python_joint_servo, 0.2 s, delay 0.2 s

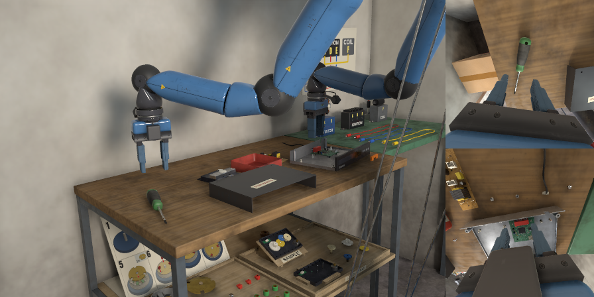R joints -1 17 85 0 -101 -9, 539 -210 85, 0 0 -100, 17 -99 0, 47. L joints 35 25 79 0 -104 125, 495 502 122, 0 0 -100, -34 -94 0, 48. Torso joints 734. Base. Camera -465 1035 427, 76 -61 -24, -63 -77 -4
right.servo_j([-0.011, 0.294, 1.476, 0.004, -1.770, -0.154])
right.gripper.move(0.047)
left.servo_j([0.605, 0.434, 1.381, 0.002, -1.810, 2.188])
left.gripper.move(0.048)
torso.move(0.734)
base.move(0.000, 0.000, 0.000)

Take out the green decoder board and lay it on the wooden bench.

right.servo_j([-0.002, 0.285, 1.434, 0.000, -1.720, -0.164])
